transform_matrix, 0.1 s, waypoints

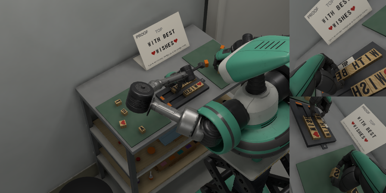R 429 -230 880, -1 1 -100, 84 55 0, 12, tips 15 27 124, 15 65 125, 7 44 70, -10 40 62, -21 39 56. L 477 35 881, 0 -1 -100, -100 0 0, 12, tips 16 -28 124, 15 -66 125, 6 -45 62, -10 -43 56, -22 -42 51. Base. Camera -522 901 2315, 55 -38 -75, -61 -79 -5
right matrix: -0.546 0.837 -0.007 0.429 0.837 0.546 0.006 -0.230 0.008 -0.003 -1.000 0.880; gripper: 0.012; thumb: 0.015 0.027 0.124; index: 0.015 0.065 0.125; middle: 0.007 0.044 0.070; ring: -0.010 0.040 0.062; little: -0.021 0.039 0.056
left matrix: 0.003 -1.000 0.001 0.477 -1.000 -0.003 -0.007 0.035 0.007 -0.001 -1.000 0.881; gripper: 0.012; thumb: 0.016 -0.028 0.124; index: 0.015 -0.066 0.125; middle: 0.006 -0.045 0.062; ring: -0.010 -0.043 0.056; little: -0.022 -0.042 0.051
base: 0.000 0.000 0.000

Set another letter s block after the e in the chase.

right matrix: -0.553 0.833 -0.006 0.429 0.833 0.553 0.006 -0.230 0.008 -0.001 -1.000 0.890; gripper: 0.000; thumb: 0.016 0.040 0.121; index: 0.017 0.052 0.121; middle: 0.007 0.044 0.067; ring: -0.010 0.040 0.059; little: -0.020 0.039 0.055
left matrix: -0.002 -1.000 -0.005 0.477 -1.000 0.002 -0.005 0.035 0.005 0.005 -1.000 0.881; thumb: 0.015 -0.028 0.124; ring: -0.010 -0.043 0.055; little: -0.022 -0.041 0.051
